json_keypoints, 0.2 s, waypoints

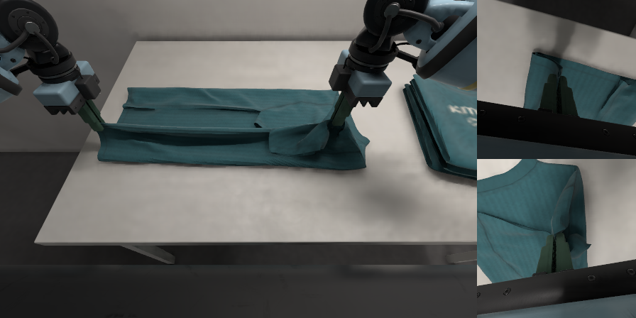R 520 -217 904, -8 0 -100, -100 1 8, 3. L 528 325 877, -9 0 -100, 100 1 -9, 4. Base. Head 0 57. Camera 205 0 1229, 54 0 -84, 0 -100 0
{"right": {"points": [529.6, -216.6, 1024.1, 531.4, -216.6, 903.6, 508.9, -216.4, 905.4]}, "left": {"points": [538.8, 325.5, 996.9, 539.9, 325.1, 876.3, 516.4, 324.8, 878.4]}, "base": [0.0, 0.0, 0.000], "head": [0.000, 0.998]}

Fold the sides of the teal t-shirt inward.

{"right": {"points": [553.0, -218.0, 1016.8, 551.5, -219.0, 896.3, 529.4, -216.1, 898.6]}, "left": {"points": [551.5, 325.4, 989.2, 547.0, 325.0, 868.8, 524.3, 324.9, 871.8]}}
